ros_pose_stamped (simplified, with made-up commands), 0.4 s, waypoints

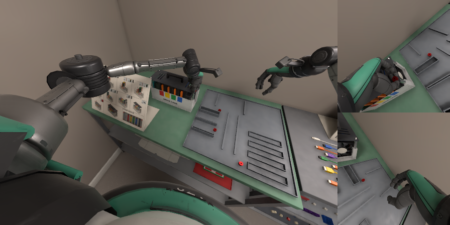R 610 -274 236, 0 -1 -100, 96 27 -1, 28, tips 15 25 124, 24 68 125, 7 68 125, -10 40 66, -21 39 60. L 592 28 182, -1 1 -100, -98 21 1, 10, tips 16 -33 123, 24 -57 125, 6 -59 125, -10 -40 64, -21 -39 58. Base. Head 17 49. Camera 86 22 571, 61 19 -77, 28 -96 -1
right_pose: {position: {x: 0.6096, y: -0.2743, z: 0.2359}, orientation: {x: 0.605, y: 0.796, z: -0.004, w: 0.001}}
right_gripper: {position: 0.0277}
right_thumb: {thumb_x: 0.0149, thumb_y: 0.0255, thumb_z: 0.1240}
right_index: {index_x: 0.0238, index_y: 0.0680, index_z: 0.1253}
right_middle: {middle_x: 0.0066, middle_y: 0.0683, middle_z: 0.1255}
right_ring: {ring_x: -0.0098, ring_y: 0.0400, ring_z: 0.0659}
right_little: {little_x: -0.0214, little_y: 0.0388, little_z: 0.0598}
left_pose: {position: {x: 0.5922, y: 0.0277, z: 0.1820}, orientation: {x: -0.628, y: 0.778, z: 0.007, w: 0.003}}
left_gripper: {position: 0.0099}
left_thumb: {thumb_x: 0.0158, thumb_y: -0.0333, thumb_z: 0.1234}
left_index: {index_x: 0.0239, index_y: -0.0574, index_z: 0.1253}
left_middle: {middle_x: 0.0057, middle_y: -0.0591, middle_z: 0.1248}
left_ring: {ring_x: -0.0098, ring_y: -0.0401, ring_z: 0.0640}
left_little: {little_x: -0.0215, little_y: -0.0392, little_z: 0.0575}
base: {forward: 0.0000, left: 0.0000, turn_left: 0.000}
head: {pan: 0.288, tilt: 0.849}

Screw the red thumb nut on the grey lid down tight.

right_pose: {position: {x: 0.6094, y: -0.2744, z: 0.2359}, orientation: {x: 0.605, y: 0.796, z: -0.005, w: 0.002}}
right_thumb: {thumb_x: 0.0151, thumb_y: 0.0250, thumb_z: 0.1240}
right_index: {index_x: 0.0238, index_y: 0.0674, index_z: 0.1252}
right_middle: {middle_x: 0.0066, middle_y: 0.0681, middle_z: 0.1255}
right_ring: {ring_x: -0.0099, ring_y: 0.0400, ring_z: 0.0657}
right_little: {little_x: -0.0210, little_y: 0.0393, little_z: 0.0594}
left_pose: {position: {x: 0.5923, y: 0.0276, z: 0.1822}, orientation: {x: -0.303, y: 0.953, z: 0.003, w: 0.001}}
left_gripper: {position: 0.0000}
left_thumb: {thumb_x: 0.0164, thumb_y: -0.0421, thumb_z: 0.1208}
left_index: {index_x: 0.0219, index_y: -0.0503, index_z: 0.1233}
left_middle: {middle_x: 0.0057, middle_y: -0.0521, middle_z: 0.1229}
left_ring: {ring_x: -0.0097, ring_y: -0.0400, ring_z: 0.0595}
left_little: {little_x: -0.0205, little_y: -0.0402, little_z: 0.0545}
base: {forward: 0.0000, left: -0.0001, turn_left: 0.000}
head: {pan: 0.287, tilt: 0.847}
